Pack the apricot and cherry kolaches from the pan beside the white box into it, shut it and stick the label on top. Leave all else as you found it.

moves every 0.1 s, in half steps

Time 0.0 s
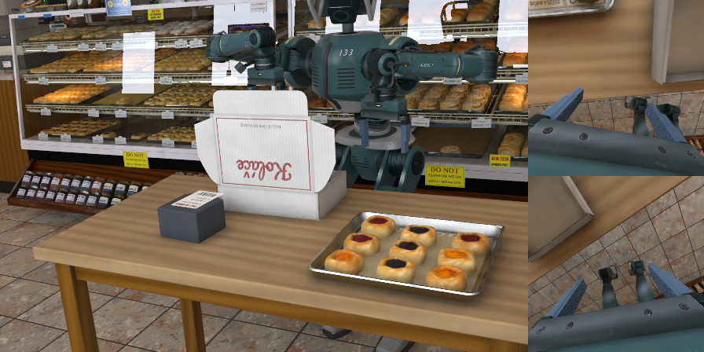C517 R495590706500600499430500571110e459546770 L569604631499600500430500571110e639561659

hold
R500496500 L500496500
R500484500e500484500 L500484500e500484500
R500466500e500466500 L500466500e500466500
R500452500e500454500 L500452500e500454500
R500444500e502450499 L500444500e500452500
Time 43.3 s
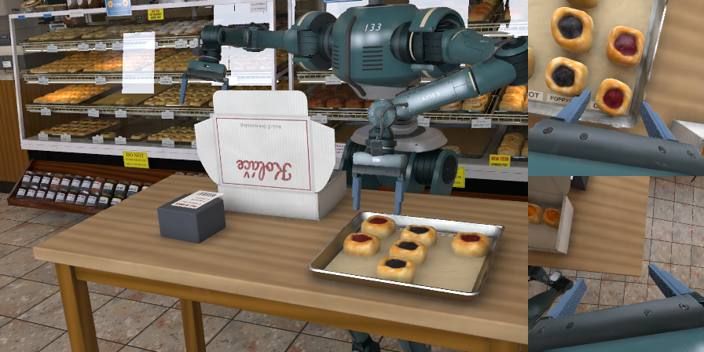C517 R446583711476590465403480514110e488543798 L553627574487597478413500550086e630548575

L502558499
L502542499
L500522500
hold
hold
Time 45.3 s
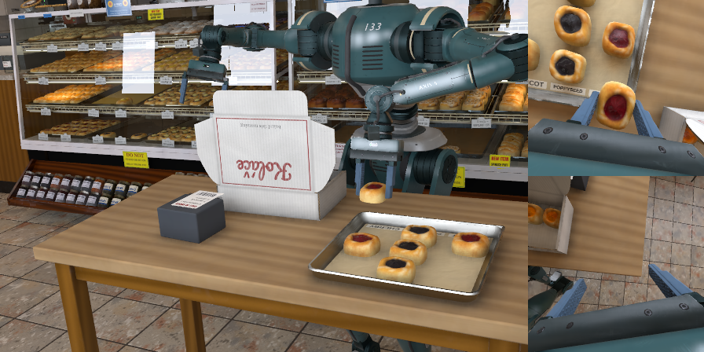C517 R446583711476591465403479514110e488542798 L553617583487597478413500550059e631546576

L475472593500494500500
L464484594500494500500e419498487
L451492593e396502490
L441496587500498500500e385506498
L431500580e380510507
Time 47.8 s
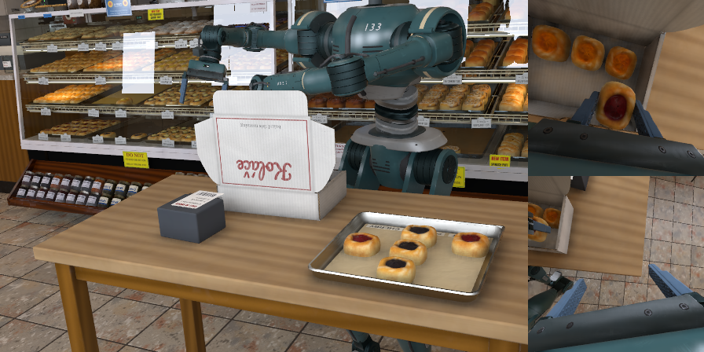C517 R446583711476590465403480514110e488542798 L488619655488597477411500545059e545554613

L503574501
L503580501e501538513
L501568502e501530513
L500550500e499522512
L500526500
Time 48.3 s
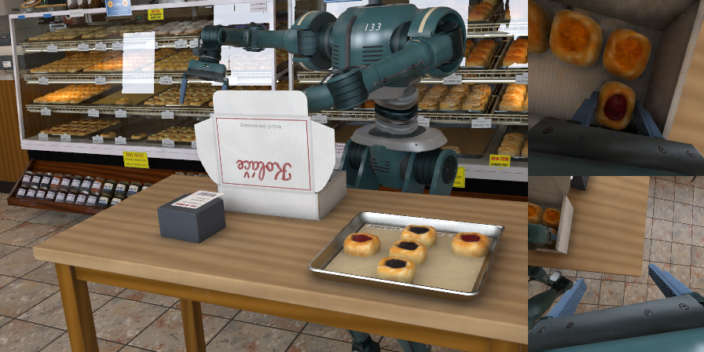C517 R446583711476591465403480514110e488542798 L488636655488596476411500545059e545562616

L500510500500500500514
hold
L500500500
hold
hold
hold
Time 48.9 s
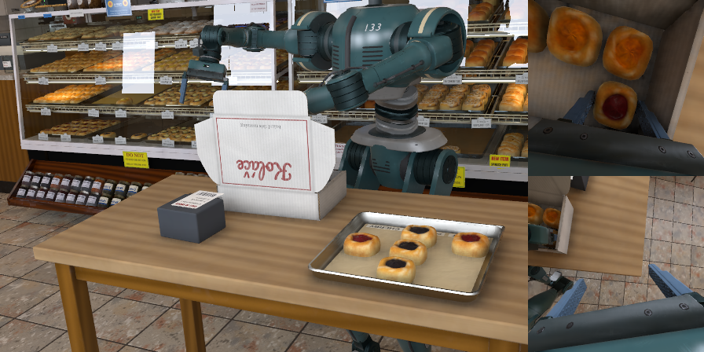C517 R446583711476590465403480514110e488543798 L488636655488597477411500545073e545563617

L500474500
L500444500
L500418500
L503406497500500500513
L520412482e509448467
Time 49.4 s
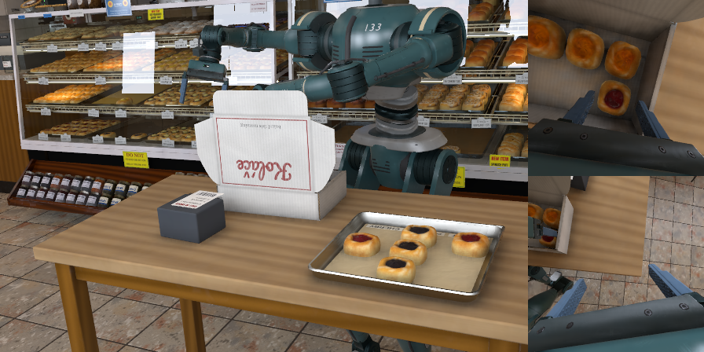C517 R446583711476590465403480514110e488543798 L488621655488597477411500545073e545556613

L541430466
L562460449
L577486438
L582502434
L582504434499498498500
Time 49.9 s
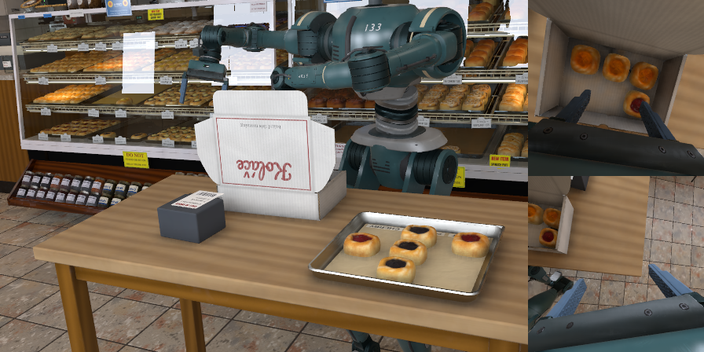C517 R446583711476590465403480514110e488543798 L505611642487596477411499546086e557550596

L583504436e575492434
L583504436e582490438
L582504434e590488441
L582504434
L582502434
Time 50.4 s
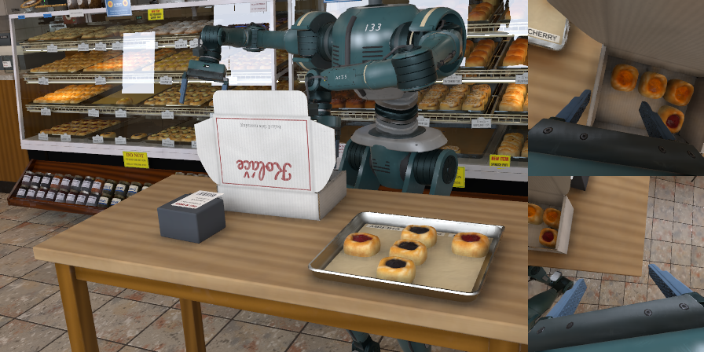C517 R446583711476590465403480514110e488543798 L526612625488596477411500545086e580548580

L583502436500498500500
L582502434
L578504431e622486477
L568504423
L557506414499498498500
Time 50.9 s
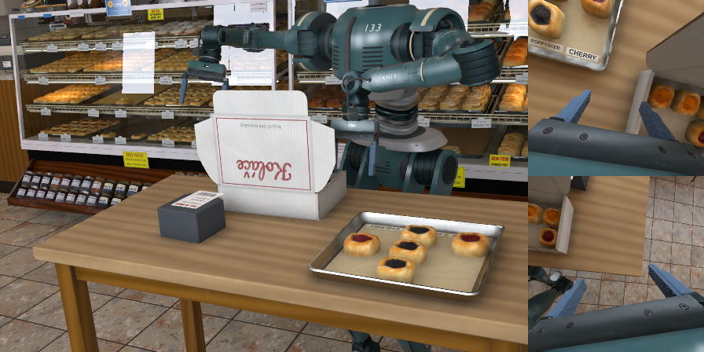C517 R446583711476590465403480514110e488543798 L547613607488596477410499544086e611546573

L538508405
L519510399499496498500
L499512397
L483512400500496500500
L474512400500496500500e493496499
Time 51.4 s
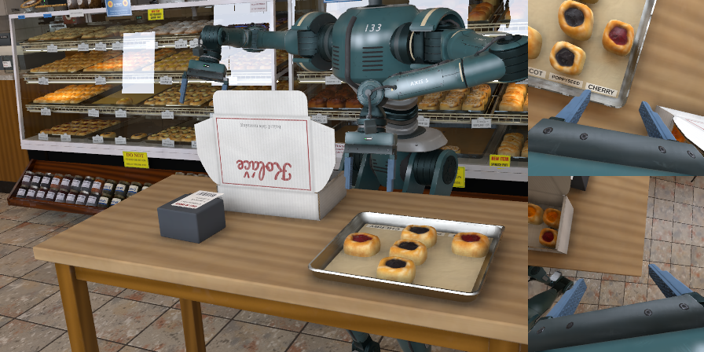C517 R446582711476590465403480514110e488543798 L550615581489597477409500542086e627546575

L471512399500496500500e479492497
L467512401498496501500e472496496
L469512404498496501500e470508496
L474510420e470506496
L481508440500498500500e477502497
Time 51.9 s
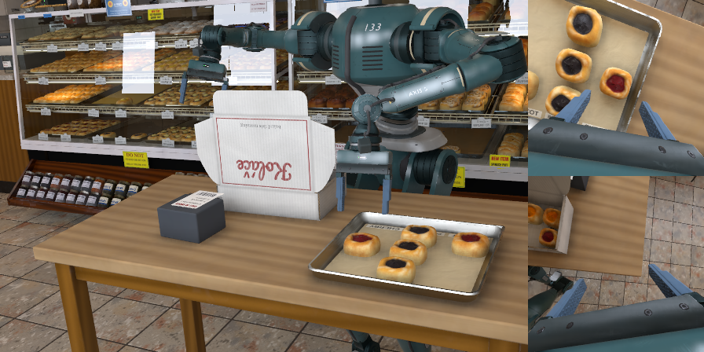C517 R446582711476591465403479514110e488542798 L543618556490597477408500539086e621546574

L489504467e484504499
hold
hold
L500500500
L499504498498500501497
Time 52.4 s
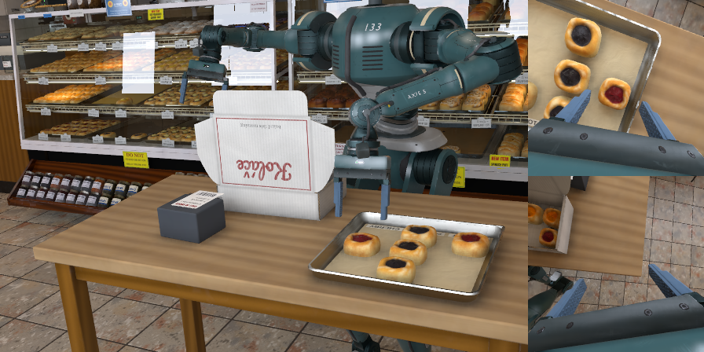C517 R446583711476590465403480514110e488542798 L541619552490597476408500538086e619546574

L500520496500506500500
L500540496500510500500
L499560494500510500500
L500568496500508500500
L501560497
